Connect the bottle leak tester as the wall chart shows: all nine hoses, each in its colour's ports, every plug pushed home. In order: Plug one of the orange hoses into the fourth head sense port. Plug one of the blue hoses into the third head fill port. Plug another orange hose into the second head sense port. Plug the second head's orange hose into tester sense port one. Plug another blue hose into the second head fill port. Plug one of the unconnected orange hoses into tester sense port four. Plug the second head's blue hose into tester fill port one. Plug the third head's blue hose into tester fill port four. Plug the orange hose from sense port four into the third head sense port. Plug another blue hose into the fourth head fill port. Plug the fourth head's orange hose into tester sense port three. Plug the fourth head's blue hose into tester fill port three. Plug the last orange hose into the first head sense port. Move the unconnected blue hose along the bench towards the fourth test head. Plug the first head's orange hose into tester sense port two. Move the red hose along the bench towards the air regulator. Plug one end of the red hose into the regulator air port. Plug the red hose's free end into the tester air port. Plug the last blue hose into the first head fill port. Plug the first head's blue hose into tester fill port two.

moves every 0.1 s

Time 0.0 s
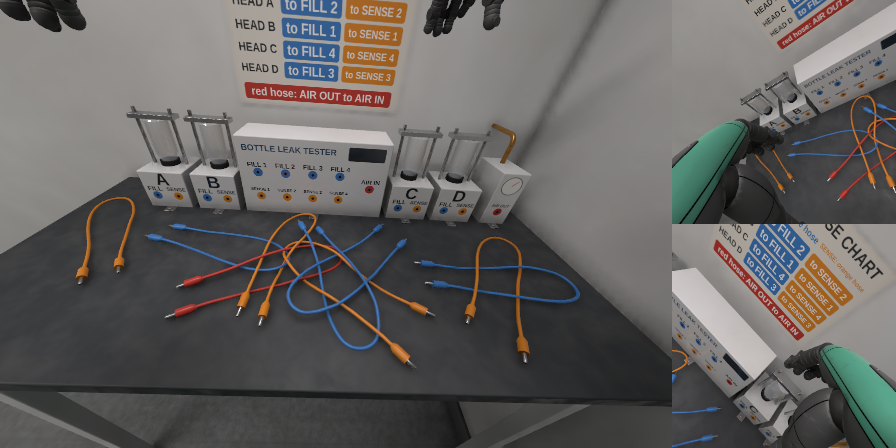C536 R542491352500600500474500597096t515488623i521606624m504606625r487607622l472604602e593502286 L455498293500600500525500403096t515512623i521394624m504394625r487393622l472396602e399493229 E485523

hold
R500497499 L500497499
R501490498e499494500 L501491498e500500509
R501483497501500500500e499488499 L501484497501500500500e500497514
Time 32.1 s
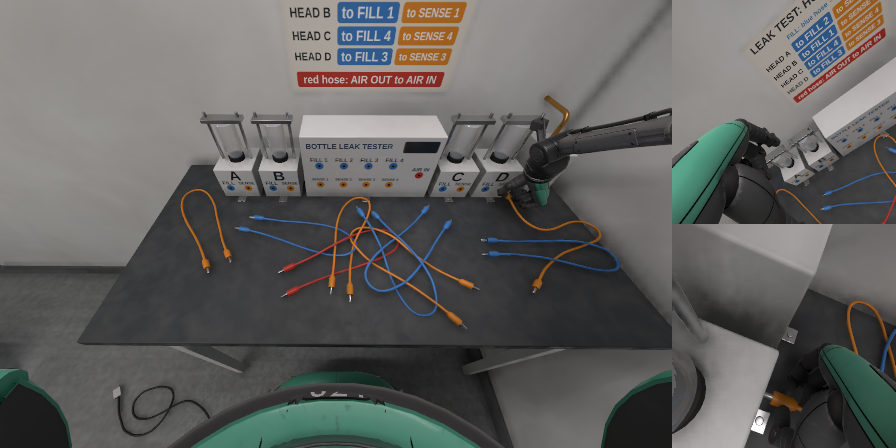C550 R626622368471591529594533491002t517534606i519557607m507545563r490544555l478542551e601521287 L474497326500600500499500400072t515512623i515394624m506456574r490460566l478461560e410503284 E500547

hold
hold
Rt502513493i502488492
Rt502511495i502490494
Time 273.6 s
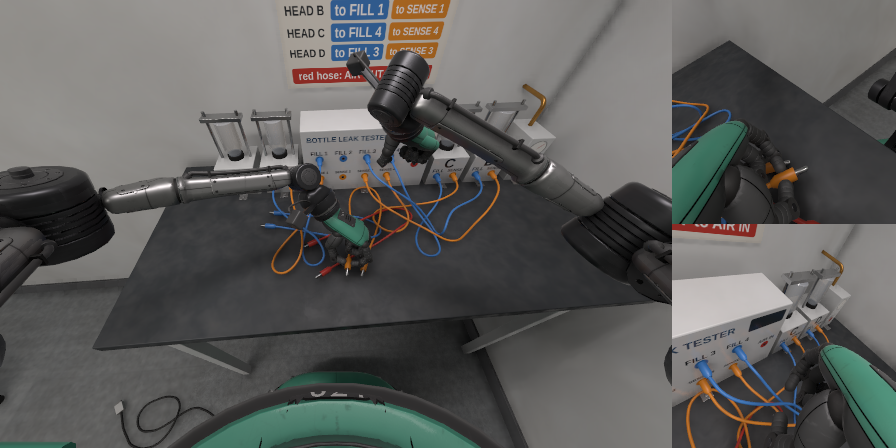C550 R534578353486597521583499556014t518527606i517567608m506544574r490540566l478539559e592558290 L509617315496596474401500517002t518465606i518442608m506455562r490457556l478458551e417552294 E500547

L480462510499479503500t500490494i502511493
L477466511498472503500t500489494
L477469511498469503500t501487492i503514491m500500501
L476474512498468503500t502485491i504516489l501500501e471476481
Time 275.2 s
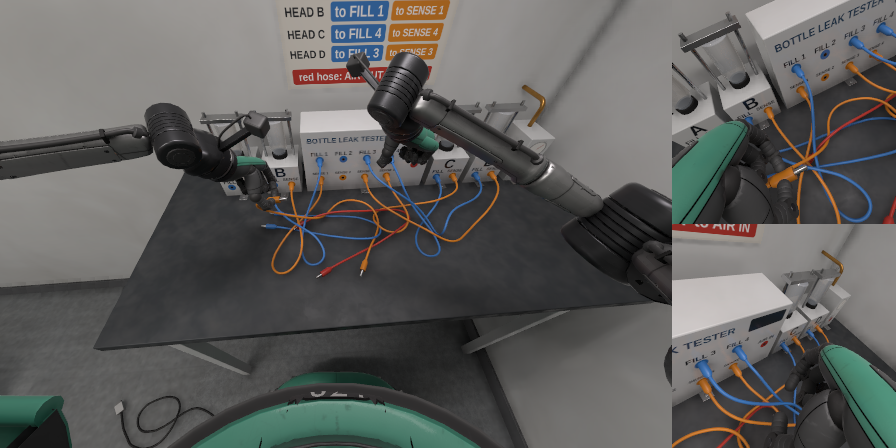C550 R534578353486597521583499557014t518527606i517567608m506544574r490540566l478539559e592558290 L469591336534593485508481402001t517464606i518442608m506455561r490456555l478458550e386532269 E500547

L476508513496468499500t501489495i503513491m500500501e501499501
L477510513497468499500t501492496i500511492
L478511513498468498500t501490495i500512492l500500501
L478514513498467498500t501488494i503514491
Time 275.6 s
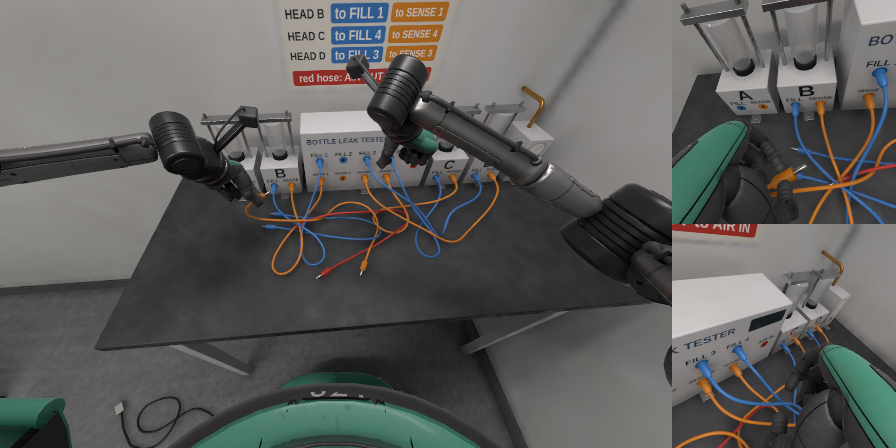C550 R534579354486597521583499557014t518527606i517567608m506544574r490540566l478539559e592558290 L459596343541591498551476417002t517465606i518442608m506455562r490456555l478458550e386533269 E500547

L478516514498467498500t501490495i502512492
L479518514498468497500e507503511
L480520514498468497500i498511492
L481521514499468498500t503490495i493508494
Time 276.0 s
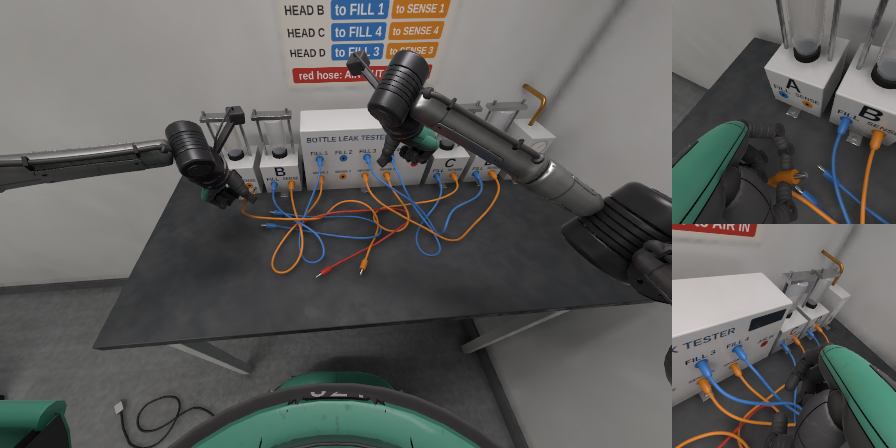C550 R534578353486597521583499556014t518527606i517567608m506544574r490540566l478539559e592558290 L450602349542590516582470451001t516465606i526444607m506455562r490456555l478458551e389534273 E500547

L482522514500469498500t504488494i495510493
L484524513500472497500t504486493i500514490l501500500
L486523513500475497500t503483491i504516489
L489522512500478498500t503481489i504518487
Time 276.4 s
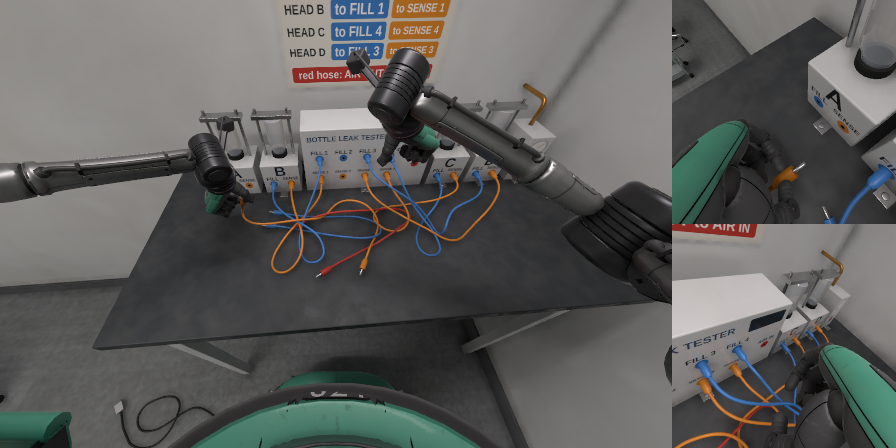C550 R534577353486597522583499556014t518527606i517567608m506544574r490540566l478539559e592558290 L443612356535588532593466489002t518465606i519442607m506455562r490456555l478458551e393539279 E500547

L491521511501482499500t503479487i504520485e513507512
L492518512501490499500t503478486i505521484
L494514513500496500500
L496510508
